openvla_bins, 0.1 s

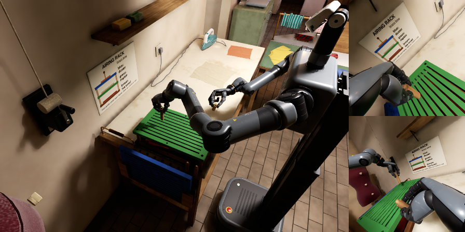R 240 -67 1298, -36 88 -31, -93 -34 12, 13, tips 17 31 123, 25 60 125, 6 60 124, -14 43 57. L -67 -34 1196, 0 73 68, 80 41 -44, 10, tips 17 -33 123, 25 -60 125, 6 -59 124, -14 -43 56. Base. Camera 1885, 0 -72 -69

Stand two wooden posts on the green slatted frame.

129 128 126 123 130 131 1 128 128 128 128 128 128 128 128 128 128 128 128 125 121 136 128 128 128 0 128 128 128 128 128 128 128 128 128 128 128 128 128 128 128
